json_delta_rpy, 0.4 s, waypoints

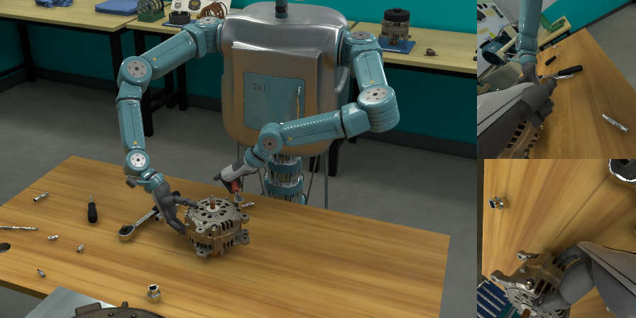R 573 -71 94, 12 99 0, 2 0 -100, 80, tips 21 -1 125, 22 94 125, 3 94 125. L 436 -4 99, -15 0 -99, -45 89 7, 0, tips 54 -100 78, 24 -43 56, 5 -40 53. Base. Camera 1671 512 958, -81 -33 -48, -38 93 -1

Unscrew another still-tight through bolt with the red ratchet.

{"right": {"position": {"x": -0.2, "y": 5.0, "z": -0.3}, "rotation": {"roll": 0.3, "pitch": 0.9, "yaw": 0.2}, "grip": 0.68, "thumb": {"thumb_x": 5.6, "thumb_y": 56.0, "thumb_z": -11.0}, "index": {"index_x": -2.1, "index_y": -36.4, "index_z": -4.1}, "middle": {"middle_x": 1.1, "middle_y": -19.7, "middle_z": -2.0}}, "left": {"position": {"x": -9.6, "y": 72.7, "z": -1.4}, "rotation": {"roll": -0.4, "pitch": 1.5, "yaw": -34.1}, "thumb": {"thumb_x": -0.1, "thumb_y": 0.0, "thumb_z": 0.1}, "index": {"index_x": -0.3, "index_y": -4.5, "index_z": -1.1}, "middle": {"middle_x": -0.6, "middle_y": -5.7, "middle_z": -0.8}}, "base": {"forward": -0.1, "left": 0.0, "turn_left": 0.0}}
